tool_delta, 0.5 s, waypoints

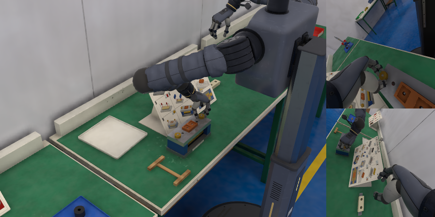R 290 766 1779, -1 100 -1, -93 -1 -36, 39, tips 15 20 124, 24 74 126, 6 74 125, -10 40 66, -22 39 60. L 175 1011 1420, 0 100 1, -92 0 -39, 20, tips 17 -30 124, 23 -68 126, 5 -61 124, -10 -43 56, -22 -42 51. Base. Camera 1115, 0 57 82, 100 0 0

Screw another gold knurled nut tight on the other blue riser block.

R501500499500500500499t500500500i500500500r500500500l500500500 L506500499500501489507t500504500i500496500m500496501r500500500l500500500
